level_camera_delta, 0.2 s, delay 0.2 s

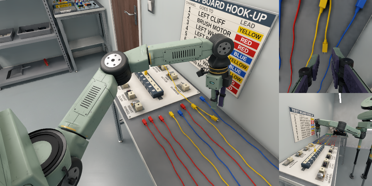R 300 505 490, 15 98 -16, 74 0 67, 22. Base. Camera 593, -3 66 75, 100 4 0

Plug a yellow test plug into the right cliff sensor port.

R500552500500507499500 B500500500
